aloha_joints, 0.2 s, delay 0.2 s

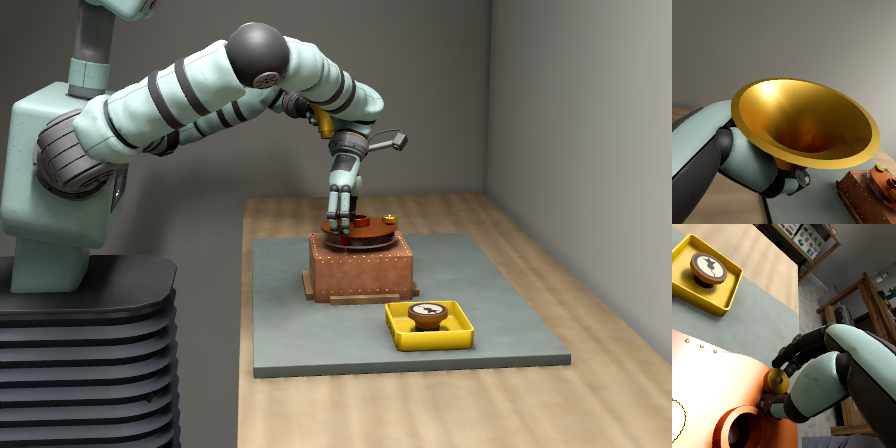R joints 127 43 -113 90 -107 127 -52, 493 -166 977, 0 1 -100, -42 -91 -1, 28, tips 12 19 104, 21 60 105, 5 60 105. L joints 17 75 13 106 140 -57 50, 498 304 1078, 0 -95 -31, -100 0 0, 28, tips 13 -19 104, 20 -58 105, 6 -60 105. Torso joints 188. Base. Camera 349 -1661 1363, 8 97 -25, 100 -9 -1
[0.294, 1.301, 0.231, 1.852, 2.445, -0.989, 0.876, 0.34, 0.013, -0.019, 0.104, 0.020, -0.058, 0.105, 0.006, -0.060, 0.105, 2.218, 0.756, -1.977, 1.571, -1.868, 2.215, -0.913, 0.35, 0.012, 0.019, 0.104, 0.021, 0.060, 0.105, 0.005, 0.060, 0.105, 0.188, 0.000, 0.000, 0.000]

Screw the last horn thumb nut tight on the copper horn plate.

[0.296, 1.302, 0.229, 1.850, 2.445, -0.989, 0.876, 0.15, 0.013, -0.031, 0.102, 0.019, -0.052, 0.104, 0.005, -0.053, 0.103, 2.318, 0.902, -2.000, 1.980, -2.123, 1.828, -1.259, 0.35, 0.011, 0.019, 0.104, 0.021, 0.060, 0.105, 0.005, 0.061, 0.105, 0.188, 0.000, 0.000, 0.000]
